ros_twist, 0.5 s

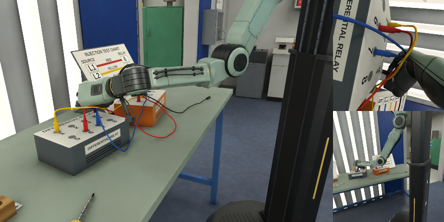R 731 53 120, 9 -85 -51, 99 6 9, 0, tips 22 44 128, 25 67 130, 8 54 75, -13 52 68. Base. Camera 584 905 400, -11 -93 -34, -99 12 0

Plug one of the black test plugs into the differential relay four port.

twist: {linear: {x: -0.003, y: 0.018, z: -0.004}, angular: {x: 0.01, y: -0.01, z: 0.00}}
gripper: {position: 0.001}
thumb: {thumb_x: 0.000, thumb_y: 0.000, thumb_z: 0.000}
index: {index_x: 0.000, index_y: 0.000, index_z: 0.000}
middle: {middle_x: 0.000, middle_y: 0.000, middle_z: 0.000}
ring: {ring_x: 0.000, ring_y: 0.000, ring_z: 0.000}
cmd_vel: {linear: {x: 0.000, y: 0.000}, angular: {z: 0.000}}
